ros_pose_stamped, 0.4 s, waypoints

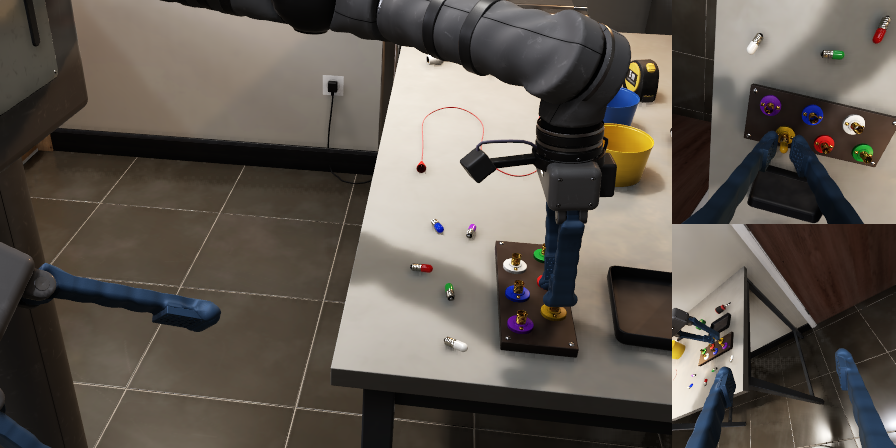R 438 -369 171, 75 28 -60, 1 -91 -42, 124. L 718 7 49, 10 -3 -99, -13 99 -4, 16. Camera 624 -707 547, -18 83 -53, 98 22 1
right_pose: {position: {x: 0.4378, y: -0.3692, z: 0.1713}, orientation: {x: -0.889, y: 0.085, z: -0.404, w: 0.197}}
right_gripper: {position: 0.1240}
left_pose: {position: {x: 0.7176, y: 0.0068, z: 0.0491}, orientation: {x: -0.064, y: 0.997, z: -0.019, w: 0.047}}
left_gripper: {position: 0.0164}

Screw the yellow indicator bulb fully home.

right_pose: {position: {x: 0.4378, y: -0.3693, z: 0.1713}, orientation: {x: -0.889, y: 0.085, z: -0.404, w: 0.197}}
left_pose: {position: {x: 0.7164, y: 0.0059, z: 0.0489}, orientation: {x: -0.540, y: 0.840, z: -0.041, w: 0.031}}
